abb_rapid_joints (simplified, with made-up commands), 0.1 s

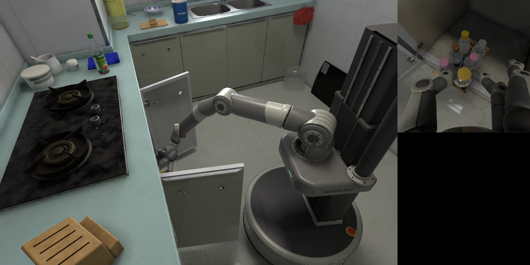R joints 35 83 4 57 47 53 -48, 769 -238 364, 53 45 -72, 67 -74 2, 23, tips 0 -24 175, 30 99 175, 0 23 178, -30 94 176. Torso joints 446. Base. Camera 508 660 1480, 1 -74 -68, -100 6 -8
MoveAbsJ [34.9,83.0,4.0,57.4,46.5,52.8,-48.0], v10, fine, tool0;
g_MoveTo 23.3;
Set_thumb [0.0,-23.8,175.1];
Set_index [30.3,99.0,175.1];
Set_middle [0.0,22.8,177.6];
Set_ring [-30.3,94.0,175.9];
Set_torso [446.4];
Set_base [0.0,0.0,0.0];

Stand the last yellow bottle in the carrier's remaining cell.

MoveAbsJ [34.6,88.0,4.0,52.1,46.3,52.9,-47.8], v300, fine, tool0;
g_MoveTo 8.7;
Set_thumb [0.0,-0.7,164.6];
Set_index [30.3,99.3,175.0];
Set_middle [0.0,-14.8,158.8];
Set_ring [-30.3,94.1,175.8];
Set_base [0.1,0.0,0.0];
